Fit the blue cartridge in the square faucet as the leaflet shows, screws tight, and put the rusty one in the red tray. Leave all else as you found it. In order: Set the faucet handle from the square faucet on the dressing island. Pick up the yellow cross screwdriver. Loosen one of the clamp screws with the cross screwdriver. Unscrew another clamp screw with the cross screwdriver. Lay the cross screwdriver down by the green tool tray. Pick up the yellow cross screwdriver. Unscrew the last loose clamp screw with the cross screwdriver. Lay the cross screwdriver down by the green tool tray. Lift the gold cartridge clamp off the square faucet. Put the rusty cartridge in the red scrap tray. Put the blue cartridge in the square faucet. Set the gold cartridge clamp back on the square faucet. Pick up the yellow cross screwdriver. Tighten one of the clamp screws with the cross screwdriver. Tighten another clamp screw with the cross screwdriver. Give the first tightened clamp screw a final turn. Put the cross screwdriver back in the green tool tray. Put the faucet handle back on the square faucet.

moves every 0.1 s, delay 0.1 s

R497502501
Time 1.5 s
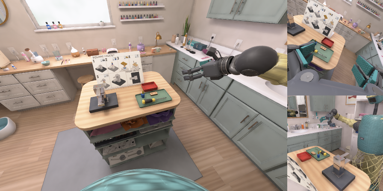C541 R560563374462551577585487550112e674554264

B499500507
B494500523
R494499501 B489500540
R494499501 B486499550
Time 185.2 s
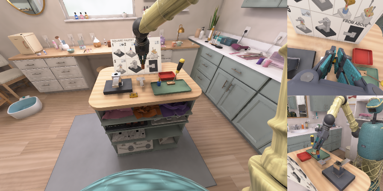C541 R501570433501587550600500498008e558473315

R550508520500505500500
R550510520500505499500
R550513520500505499500
R545521518500504500500
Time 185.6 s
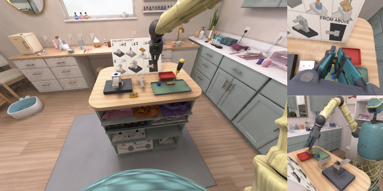C541 R523574441505587550600500491008e569477318

R539530515500503500500e536514506
R529540512
R519544508
R511540505
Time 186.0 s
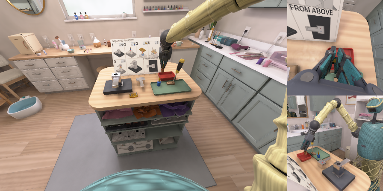C541 R537589446506587549599500488008e573482323

R506530503
R502518502
R499509501
R499505501500501500500
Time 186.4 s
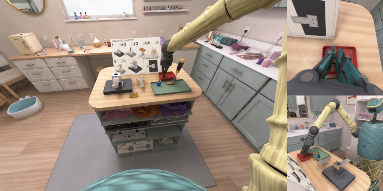C541 R539598446506587550599500488008e573485326

hold
hold
hold
R499501501500500500522
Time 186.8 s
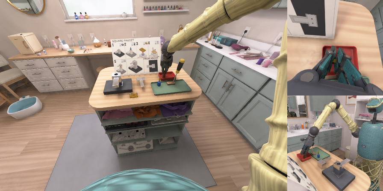C541 R539598446506587550599500487008e572485326

hold
hold
hold
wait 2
R499494501
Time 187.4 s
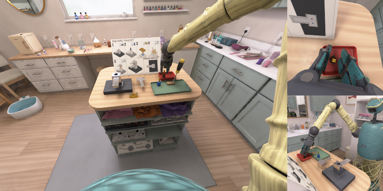C541 R539598446506587550599500487030e572485326

R498485501500499500500
R495477498499496500500
R492475494499492500510e539501485
R489482490499487499500
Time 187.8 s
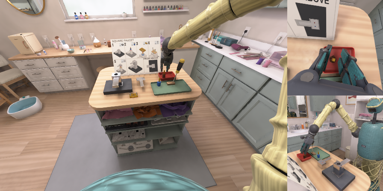C541 R538590445504587549600500492030e577483322

R485491486498483499500
R485497485497482500500
R486500485497481500500
R486502486498481500500
